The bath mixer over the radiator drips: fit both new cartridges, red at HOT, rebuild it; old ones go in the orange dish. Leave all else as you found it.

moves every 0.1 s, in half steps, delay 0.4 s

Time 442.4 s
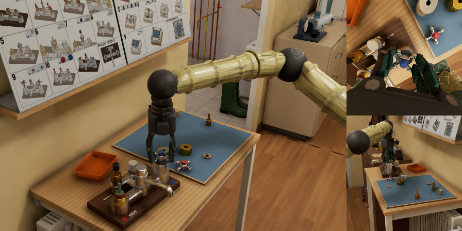C527 R498664501500600500599500511050e603609560

R502494499
R502488499e497502499
R501482497
R501476497
R501474497
R499482498
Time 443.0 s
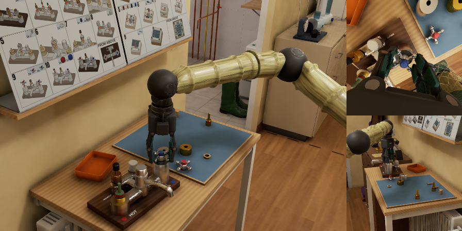C527 R498664501500600500599500511049e603609560

R500480500
R502484499
R502490499
hold
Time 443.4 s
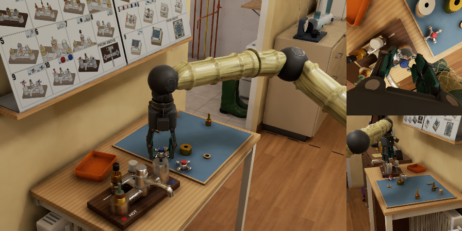C527 R498660501500600500599500511049e603608560

hold
hold
R517490510
R538484522
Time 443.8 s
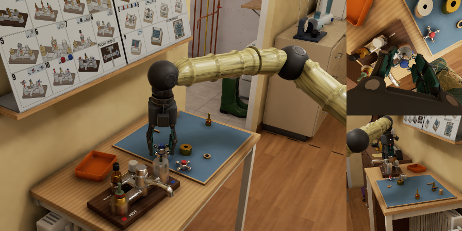C527 R498657501500600500599500511049e603607559

R562488536
R577502544
R582524546
R585544547
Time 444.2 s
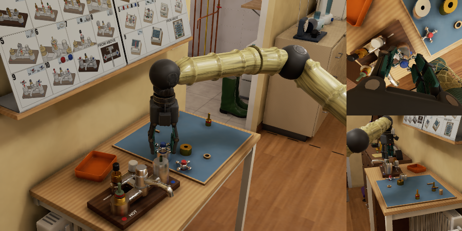C527 R500656502500600500599500511049e605607560

R582552546
R582554546
R579560544
R569570537
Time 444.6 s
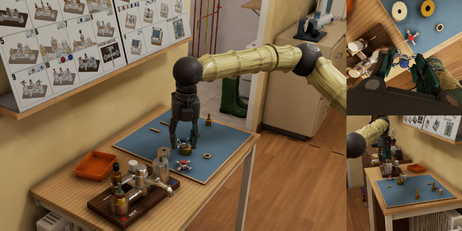C527 R517658512499600500599501511049e619608572

R547574527e541546532
R526572515
R511556504
R504534500
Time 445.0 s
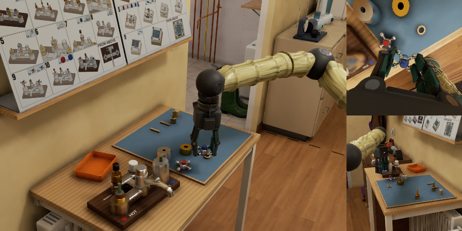C527 R535672522499600500599501511049e636616584

R501514497
hold
hold
R499500498500500500527
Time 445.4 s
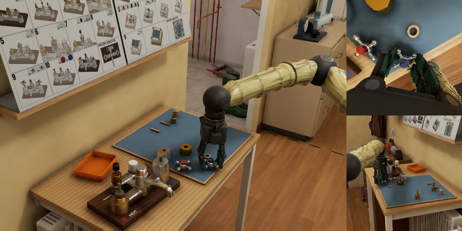C527 R540686525500600500599500511049e642624589

R499496498
R500488500
R499474498
R496452495
R488436492
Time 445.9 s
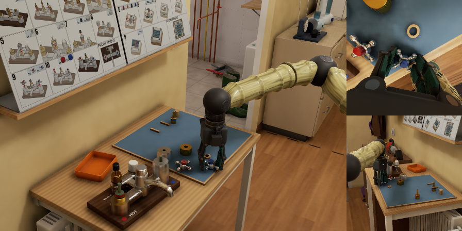C527 R540687525500600500599500511050e642624589

R467430480
R445434465
R430440457
R425444455500498500500
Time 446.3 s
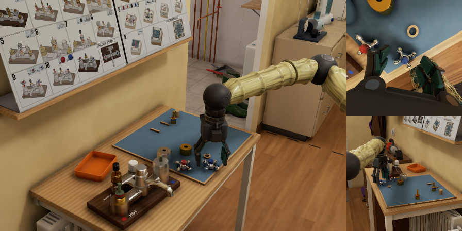C527 R539681525500600500599500511076e642622589

R425448455e427474449
R423454456501498502500
R420460455
R421468452
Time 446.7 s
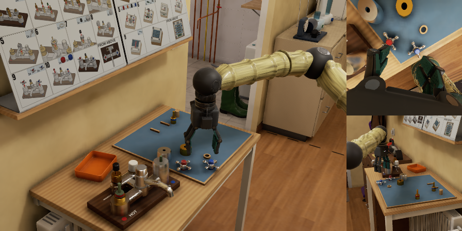C527 R529667519500600500599500511076e631614581

R424490453501498502500
R434514461
R460530479
R486534493
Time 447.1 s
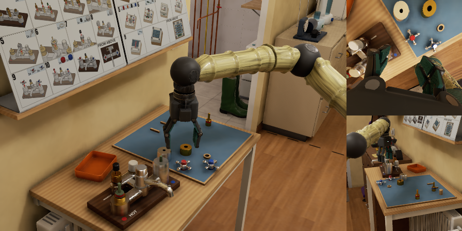C527 R512656509500600500599500512076e615608569

R500522500
hold
R502500499500500500500
hold
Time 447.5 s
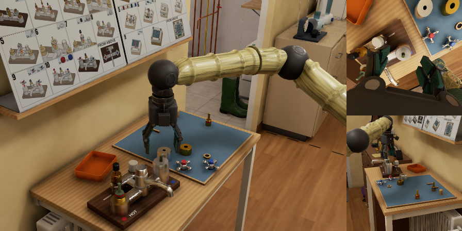C527 R498657501500600500599500513076e603607559

hold
hold
hold
R500514500
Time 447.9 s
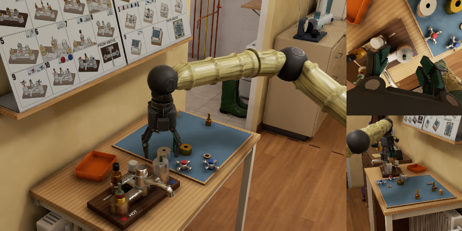C527 R498660501500600500599500513076e603608559

R500530500
R499542498
R501546497
R502538499
R502526499
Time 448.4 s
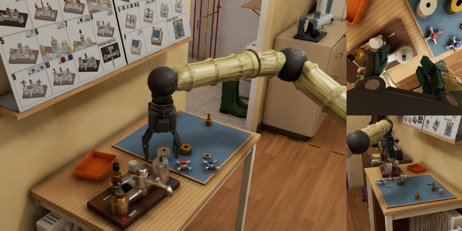C527 R498662501500600500599500513076e603609560

R501512497
hold
hold
R500500500
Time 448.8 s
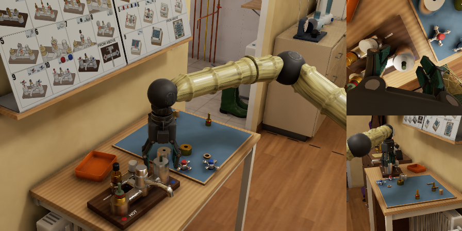C527 R498671501500600500599500513076e602612561

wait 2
R500498500500500500460
R500498500500500500460
R501500497500500500460
R501500497500500500460
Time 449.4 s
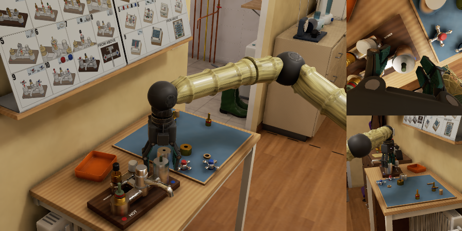C527 R498672501500600500599500513076e602613561

R500500500500500500490
R500500500500500500490
R500490500500500500490
R499474498
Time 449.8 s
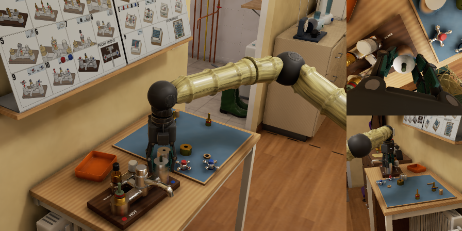C527 R498672501500600500599500513050e602613561

R501448497
R501422497
R502416514
R509434544
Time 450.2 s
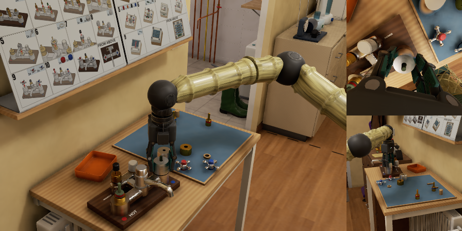C527 R498671501500600500599500513049e602613561

R513466573
R515506592
R516534598e538532546
R516542600e538536546
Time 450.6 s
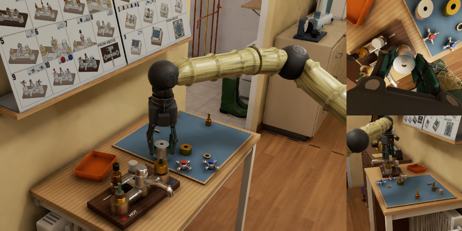C527 R498655503500600500599500513049e604607560

R517542597e539532542
R517542597e537530538
R517542597e536530536
R517542597e534530533
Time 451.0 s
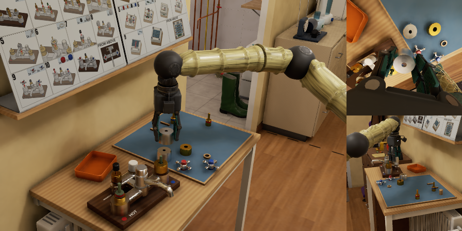C527 R502658523500600499599500513049e612610567

R517544596
R517546596
R513550584
R512556565
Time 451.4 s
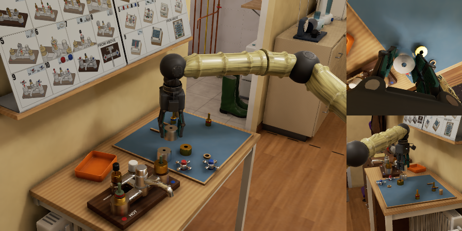C527 R505667545500600499599500513049e620617576

R507552541
R503538516
R500520500
R500508496
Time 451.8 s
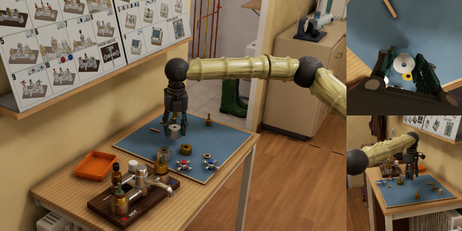C527 R508678565500600499599500513049e627623582

hold
hold
R501500497502500499518
R501498497
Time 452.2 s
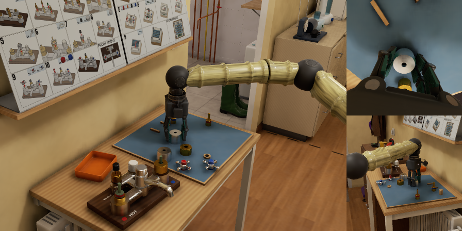C527 R509685569500600500599500513049e629627584

R501486497
R499472498500502500500
R499452494500518500500
R499440487500536500500
R496446471500560500500
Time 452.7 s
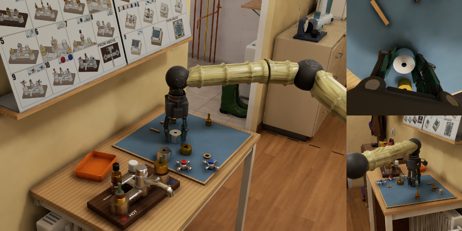C527 R509685568500600500599500513049e629627584

R493458455500580500500
R491468445500590500500
R490474443500590500500e484478483
R491476441498590501500
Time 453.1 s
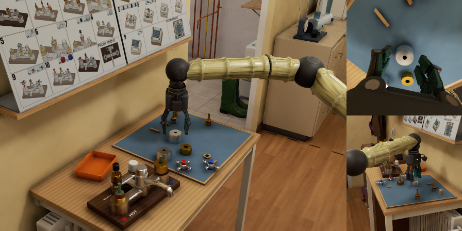C527 R509676567500600500600500499067e628623583

R491480441498590501500
R491480441500590500500
R491478441500590500500
R490478439500592500500
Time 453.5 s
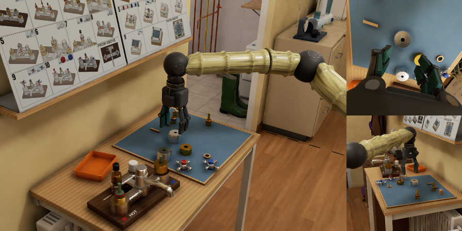C527 R507669556500600500579500439067e625617579

R490478439498592501500
R490480439498594501500
R490478439500596500500
R489478437500594500500e479468468
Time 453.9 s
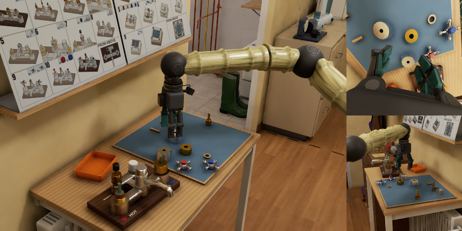C527 R505664544500600500523500403067e622610574

R489478437500594500500
R490480439498594501500
R489480437498596501500
R490482434500596500500
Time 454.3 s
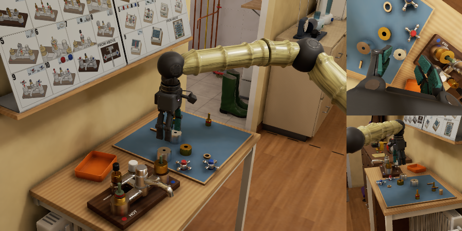C527 R503660530500600500453500412067e618602567

R490486434500594500500
R490496439498594501500
R492510442498594501500
R495524459500576500500
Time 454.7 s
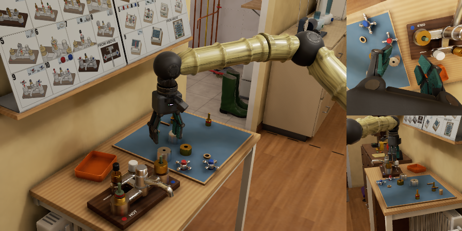C527 R501656517500600500406500465067e613594559

R497536479500548500500
R498530495498522501500
R500514500
R500502500500502500500
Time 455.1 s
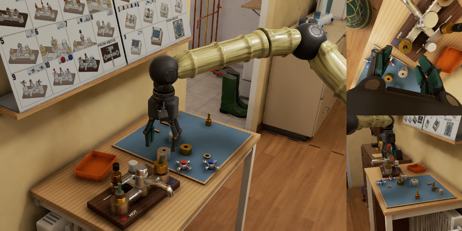C527 R499655503500600500406500535067e610585548

hold
hold
hold
hold
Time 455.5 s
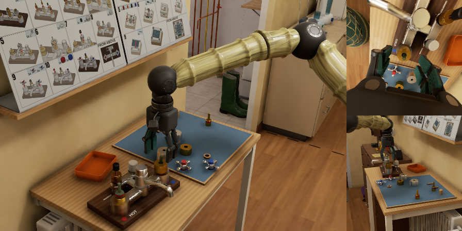C527 R498661501500600500417500556068e608584546

hold
R502514499
R500532500
R500544500
R500548500
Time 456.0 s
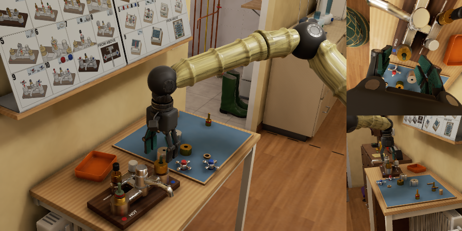C527 R498661501500600500417500556068e608584546

R499540498
R499526498
R500514500
R502504499
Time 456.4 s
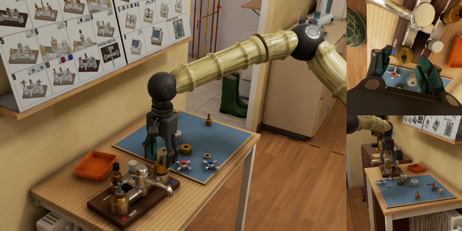C527 R498667501500600500417500556067e607586547

hold
hold
R500500500500500500460
hold
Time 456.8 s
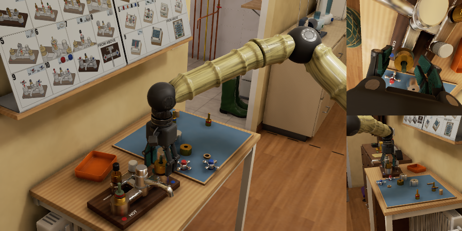C527 R498674501500600500417500556068e606588547

hold
hold
hold
hold
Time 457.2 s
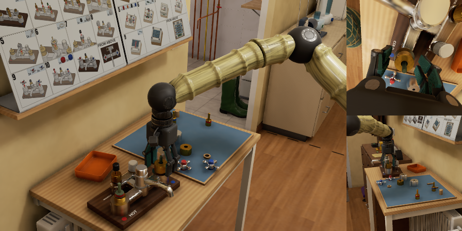C527 R498674501500600500417500556066e606588547

R500498500500496500500
R500498500500476500500
R500496500500452500500e498522516
R500496500500426500500
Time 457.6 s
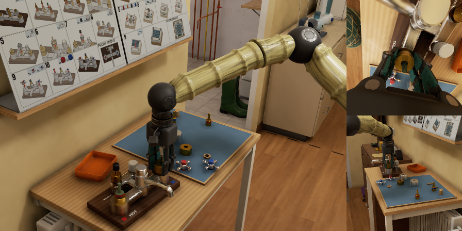C527 R498674501500600500417500556038e606588547

R500496500500406500500
R500496500500398500500
R500496500500396500500
R500496500500394500500
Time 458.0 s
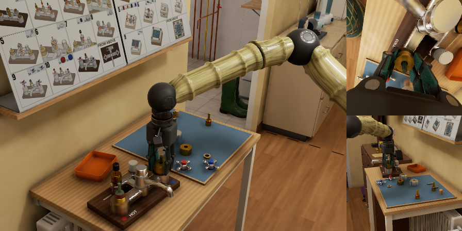C527 R498674501500600500406500533038e606590549

R500496500500396500500
R502496499500396500500
R502496499500396500500
R502496499500396500500
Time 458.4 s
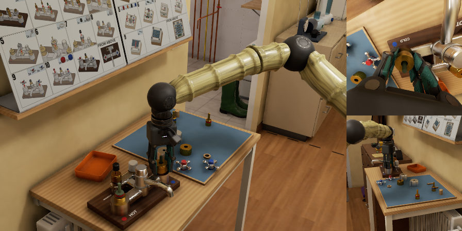C527 R498673501500600500409500457038e605597554

R502498499500396500500e496530515
R503498501500396500500
R503498501500396500500
R503498501500396500500
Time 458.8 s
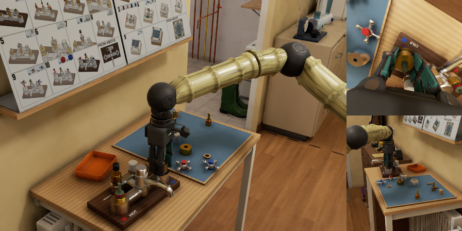C527 R498673501500600500467500406038e604603557

R503498501501396502500
R501498502501396502500
R501498502503396501500e495526509
R501498502503396501500
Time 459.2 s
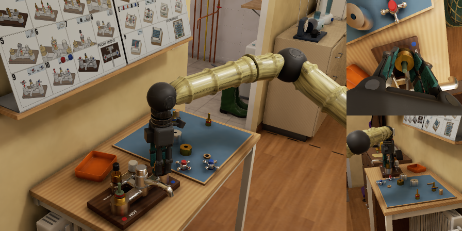C527 R498673501500600500544500410038e603609560

R501498502503396501500
R501498502503396501500
R501498502501396502500
R501498502501396502500
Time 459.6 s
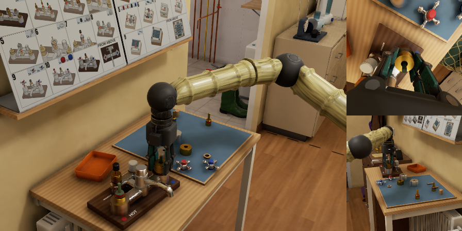C527 R498673500500600499595500468038e602615562

R501498502501396502500
R501498502501396502500
R499498503501396502500e499522507
R499498503501396502500
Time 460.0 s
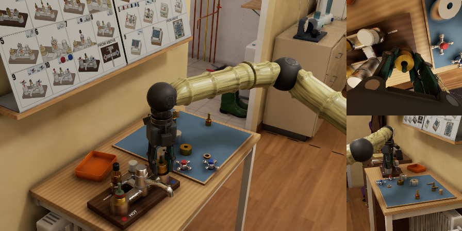C527 R498673500501600500589500545038e601619563

R499498503501402502500
R499498503501440502500
R499498503499480503500
hold
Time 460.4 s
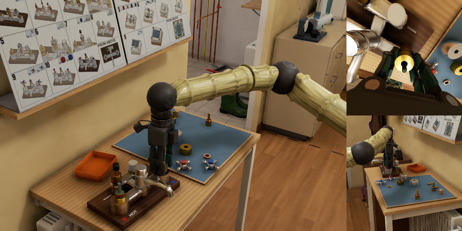C527 R498673501501600500531500595038e600622563

hold
R499498503500524500512
R499500503500550500500
R500500500500578500500
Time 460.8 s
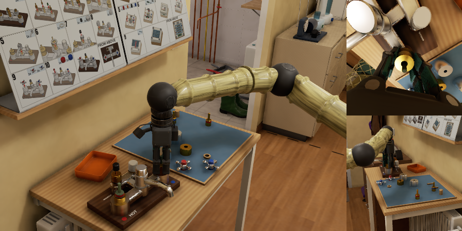C527 R498673501500600500494500600038e600624564

R501500497501596502500
R500500496501602502500e504488498
R501500497498602501500
R500500500498604501500
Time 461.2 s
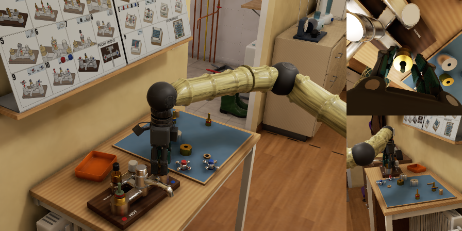C527 R498673501501600500520500598050e600623564

R500498500500604500500
R501498497500604500500
R499498498500604500500
R500498500498604501500
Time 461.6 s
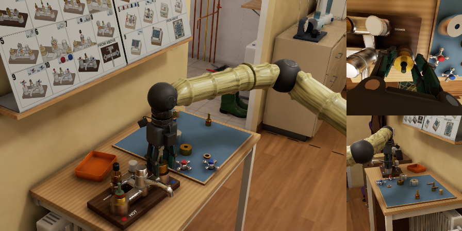C527 R498673501500600500583500556050e601620563

R500500500498604501500e503486497
R502500499500604500500
R501500497500604500500
R499498498500604500500
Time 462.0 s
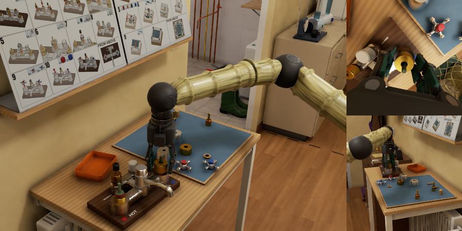C527 R498673501500600500598500481050e602615562

R500496500500604500500
R500498500500604500500
R502500499498604501500
R501500497498604501500e503482492
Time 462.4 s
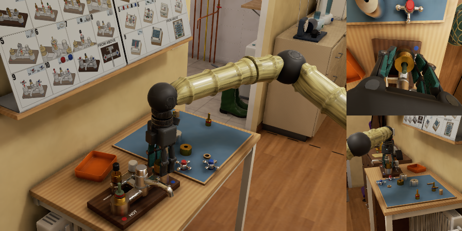C527 R498673501500600500555500416050e603611561

R499498498500604500500
R500498500500604500500
R499498498500602500500
R501498497500604500500
